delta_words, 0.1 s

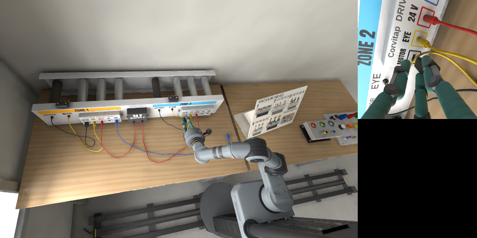R 200 926 475, -15 48 86, 89 44 -9, 25. Base. Camera 1004, 15 88 45, 99 -16 0

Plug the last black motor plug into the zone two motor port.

R away 5 close 25
